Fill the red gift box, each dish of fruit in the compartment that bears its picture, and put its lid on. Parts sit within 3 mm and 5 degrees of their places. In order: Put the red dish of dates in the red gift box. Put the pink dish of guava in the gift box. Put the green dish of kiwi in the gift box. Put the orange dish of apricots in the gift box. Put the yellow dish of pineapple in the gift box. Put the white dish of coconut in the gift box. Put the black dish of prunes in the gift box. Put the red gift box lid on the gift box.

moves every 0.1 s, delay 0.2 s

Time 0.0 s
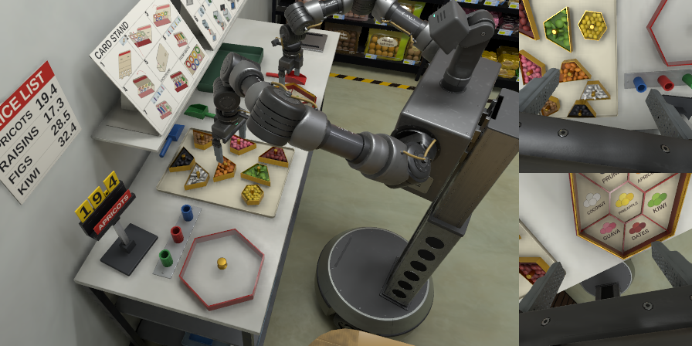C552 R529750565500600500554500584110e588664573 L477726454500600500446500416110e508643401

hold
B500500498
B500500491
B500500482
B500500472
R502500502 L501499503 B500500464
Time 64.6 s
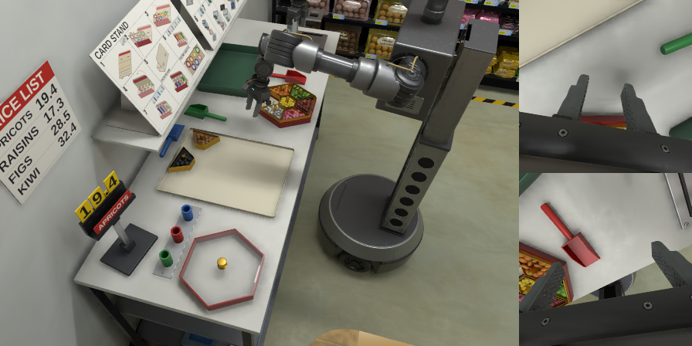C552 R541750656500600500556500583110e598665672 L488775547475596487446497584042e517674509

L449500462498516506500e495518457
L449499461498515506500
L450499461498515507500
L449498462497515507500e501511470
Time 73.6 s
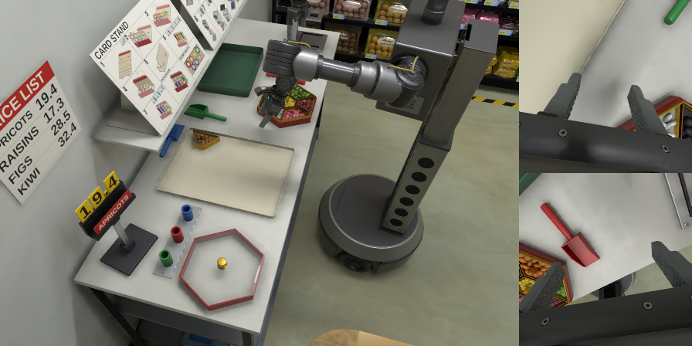C552 R541750656500600500556500583110e598665672 L499775534455589497494500600060e515674491

L486500434500501497500e520515418
L487500436500501497500e527518422
L487500435500501497500e532514429
L487500435500501497500e534512439
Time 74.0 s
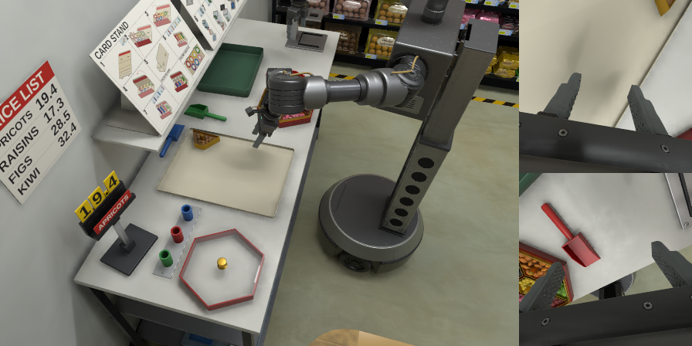C552 R541750656500600500556500583110e598665672 L493775507460592498495501600060e519679457

L487500435500501497500e536516445
L487500436500501497500
L486500435500501497500
L486500435500501497500
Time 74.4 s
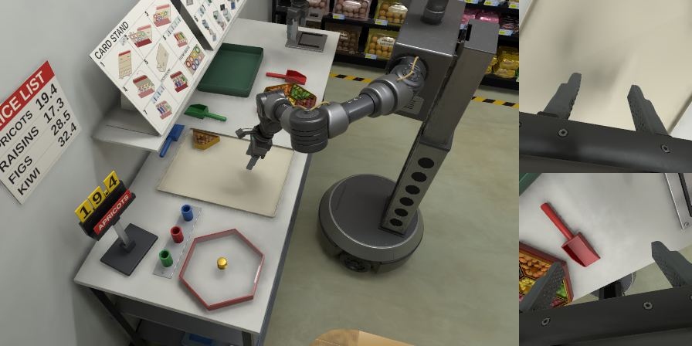C552 R541750656500600500556500583110e598665672 L488775480464593498497501600060e533685430

L486500435500501497500
L487500434500501497500
L486500435500501498500
L487500435499501497500
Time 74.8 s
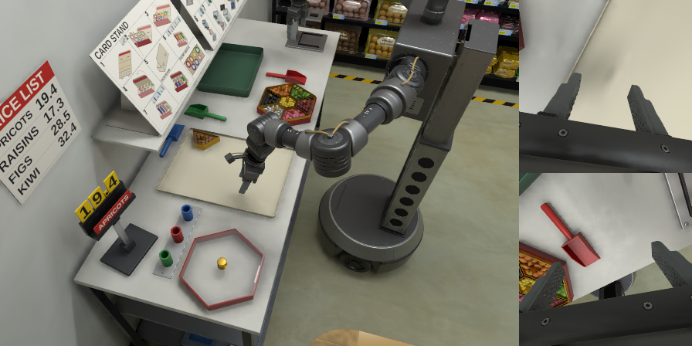C552 R541750656500600500556500583110e598665672 L482775454469595499498500600060e547690416

L487500436499501497500
L486500436500501497500e498497501
L486500435500501498500e490496508
L486500436499501499500e483499513
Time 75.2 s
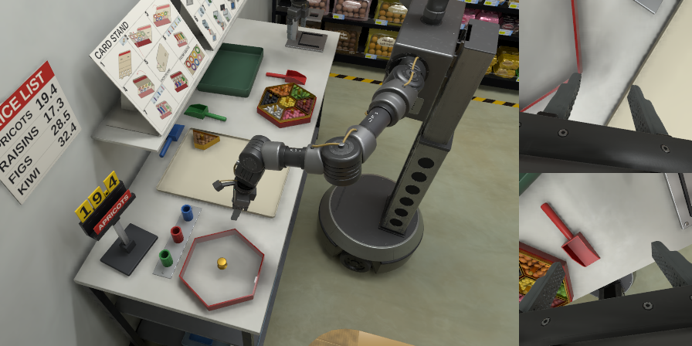C552 R541750656500600500556500583110e598665672 L477775427473596500499500600060e552692412

L487503440499501499500e476505522
L488507447499500499500
L489511455
L491515468
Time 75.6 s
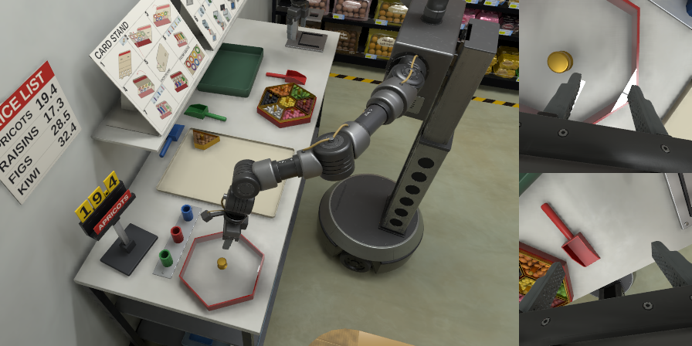C552 R541750656500600500556500583110e598665672 L472776401476597501501499600060e546692417

L494520483
L498522494
L500517499
L500510500
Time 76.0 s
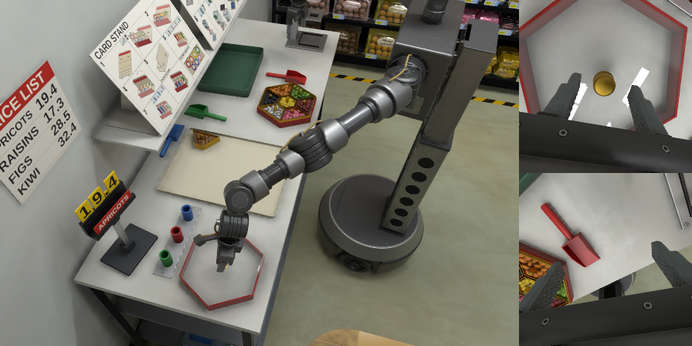C552 R540750656500600500556500583110e598665672 L468782387476597500501500600060e534703430

L499504501
hold
hold
hold
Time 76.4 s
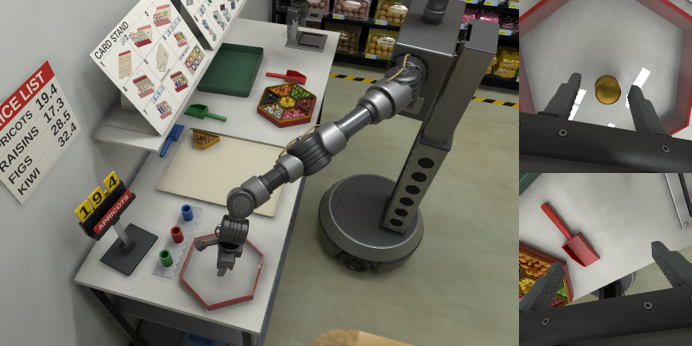C552 R541750656500600500556500583110e598665672 L468787386476597500500500600060e533707431

L500500500500501500460
L500500500500501500460
L500500500500500500460
L501500500500499500466
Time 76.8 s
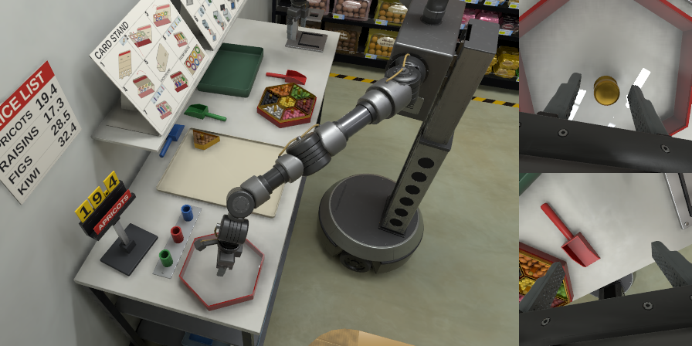C552 R541750656500600500556500583110e598665672 L468787386476597500501500600060e533707431

hold
hold
L500499500
L500495500
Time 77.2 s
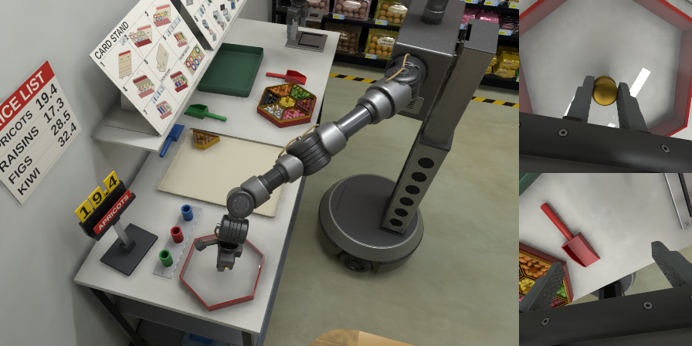C552 R541750656500600500556500583110e598665672 L468787386476597500501500600029e533707431

L500488500
L500475501
L501462503
L505460513
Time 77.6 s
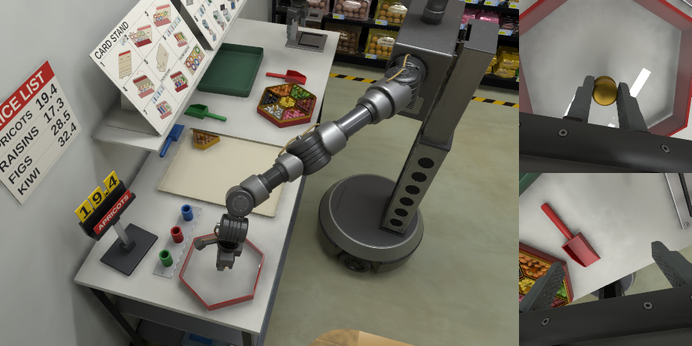C552 R540750656500600500556500583110e598665672 L468784386476597500501500600029e533705431

L509465527
L512472537
L514481544
L516491550
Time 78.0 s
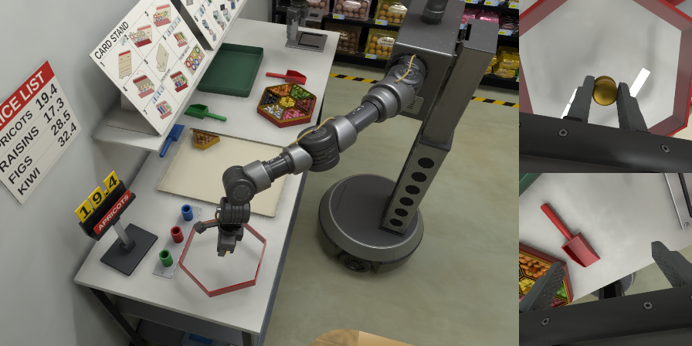C552 R540750656500600500556500583110e598665672 L470770393476597499500501600029e538693424

L517497555
L518499560
L518499562
L519499561
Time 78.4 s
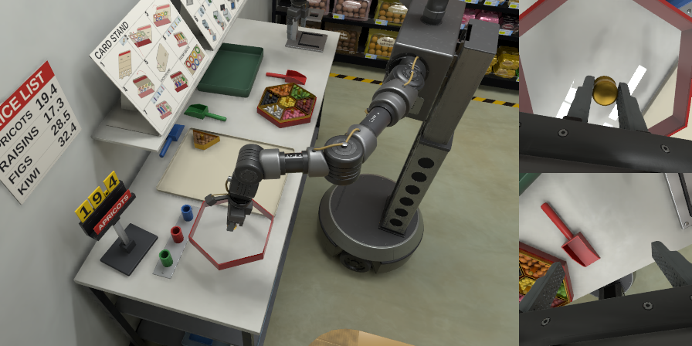C552 R541750656500600500556500583110e598665672 L476766413476597499500501600029e552691412

L520500560
L519501560
L519501561501501499500
L519501562e482492515
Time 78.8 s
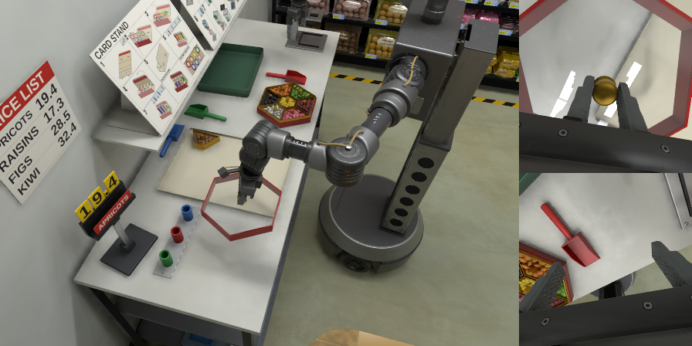C552 R541750656500600500556500583110e598665672 L484766438476597499501501600029e554691411

L519500561
L519500561
L520500561e471490528
L520500561e468483535
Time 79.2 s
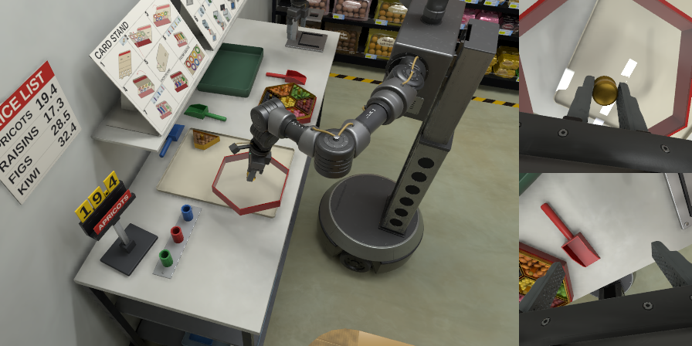C552 R541750656500600500556500583110e598665672 L491766462476597500501501600029e547689416

L519500560e467480541
L519500560e467477547
L519499559e469479551
L519499560e470484557
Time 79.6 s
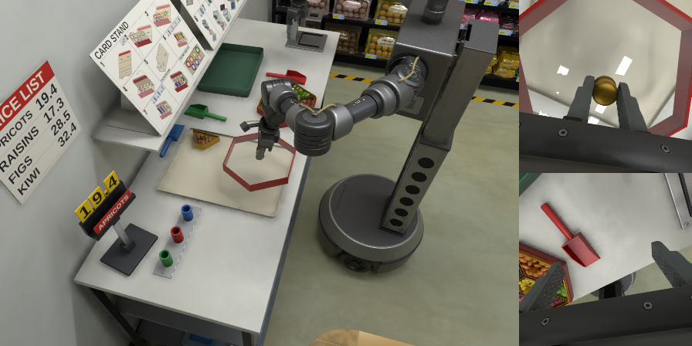C552 R541750656500600500556500583110e598665672 L499766486476597500501500600029e534683429

L519499559e473489561
L519499560e477483567
L519499559e483482568
L519499559e488487570
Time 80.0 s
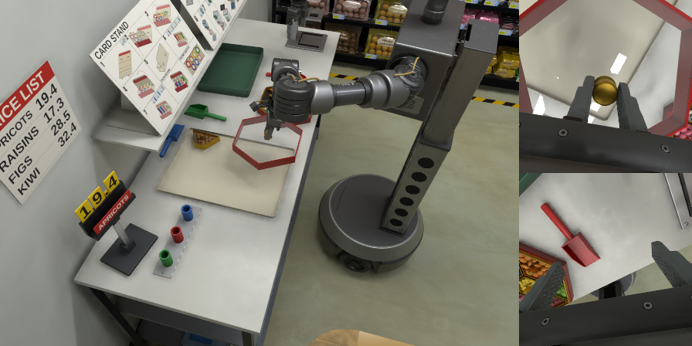C552 R541750656500600500556500583110e598665672 L506766511476597500501500600029e522676453

L519499559e492494566
L518499559500501500500e496496566
L518500559e500498565
L519499559e507492565
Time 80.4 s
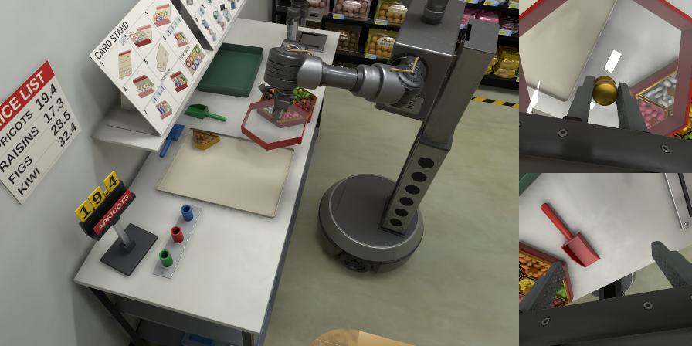C552 R541750656500600500556500583110e598665672 L514766535476597500501500600029e516671480

L519499558e513489564
L518499558e516492561
L518501557e517501557
L517504554e517507551
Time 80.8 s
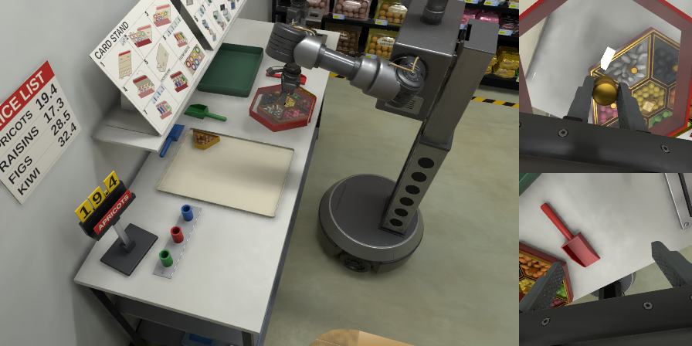C552 R541750656500600500556500583110e598665672 L521766559476597500502501600029e518668508

L513510544e515512542
L510515532e511515531
L505515516e505513516
L502512505e501509506
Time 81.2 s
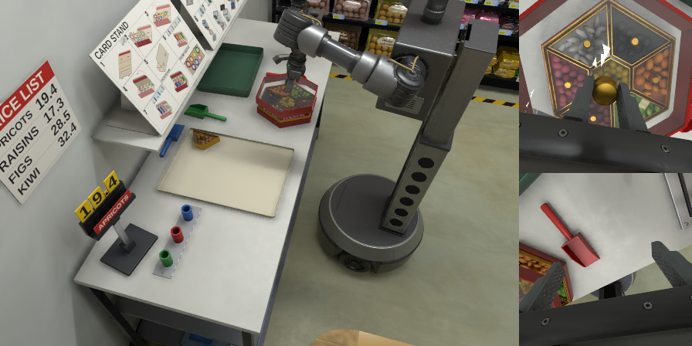C552 R541750656500600500556500583110e598665672 L528769580477597499502501600029e525670529

L500506499
L500502499
hold
hold
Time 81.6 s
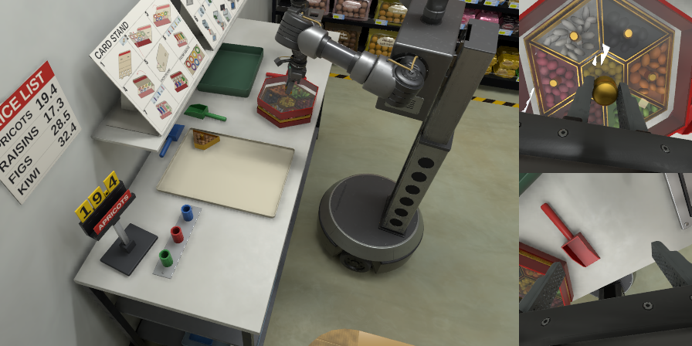C552 R541750656500600500556500583110e598665672 L528774582476597500502500600029e527674534

hold
L499501499
L498503499
L499506500
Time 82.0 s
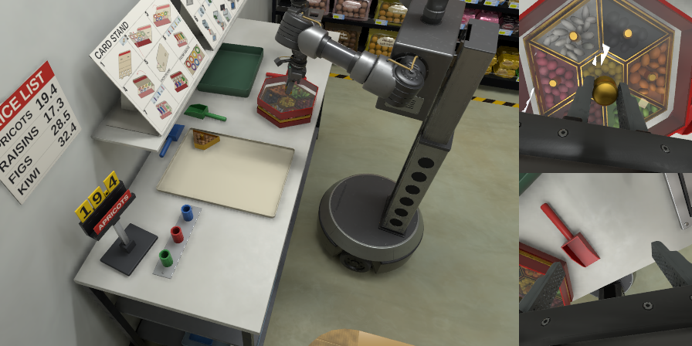C552 R541750656500600500556500583110e598665672 L528774582476597500502500600029e527674534

L500507500
L501508500
L501507500
L501506500
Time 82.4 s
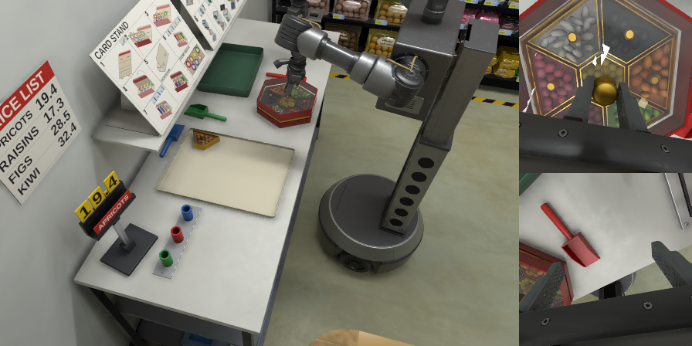C552 R541750656500600500556500583110e598665672 L528776582476597500502500600029e526676534

L500505500
L500504500
L500503499
hold
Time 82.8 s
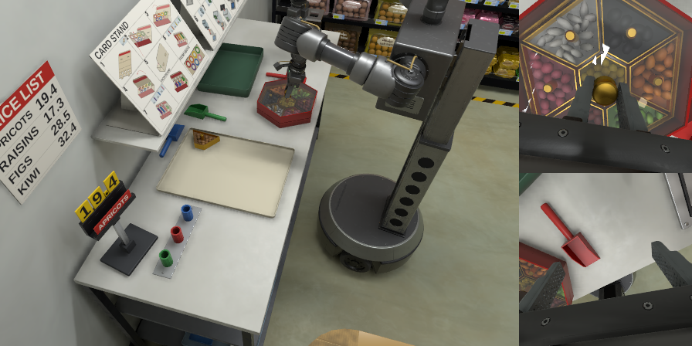C552 R541750656500600500556500583110e598665672 L528779582476597500502500600029e526679535

L500502499500500500500
hold
hold
L500499500
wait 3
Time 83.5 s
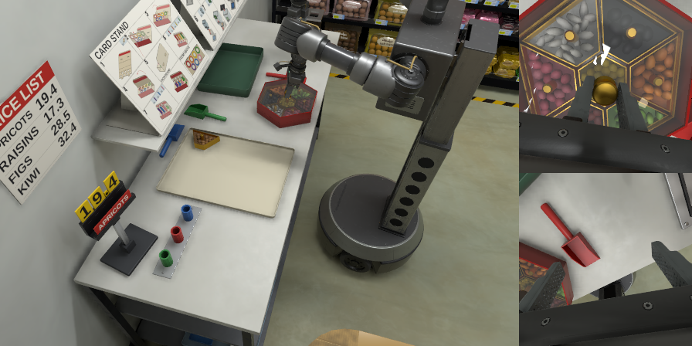C552 R541750656500600500556500583110e598665672 L528779582476597500502500600029e526679535

L500500500500500500523
hold
hold
hold
hold
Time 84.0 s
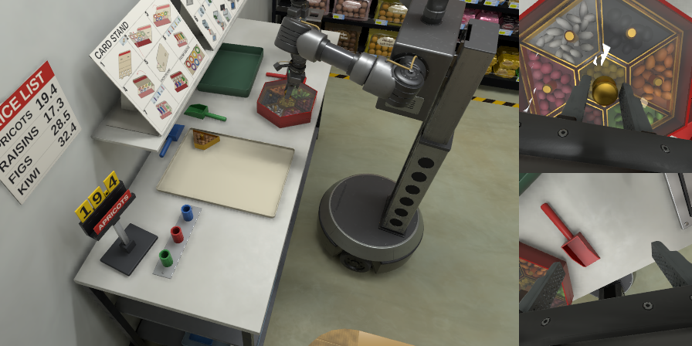C552 R541750656500600500556500583110e598665672 L528779582476597500502500600044e526679535

hold
L500499499
L500497499
L501491499
L501482500
L502472500
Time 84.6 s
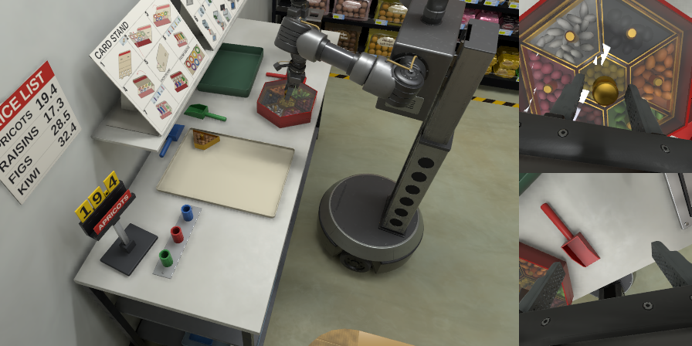C552 R541750656500600500556500583110e598665672 L528779582476597500502500600052e526679534

L503463500
L504459500e507465494
L506460500e512459497
L507463500e513463497
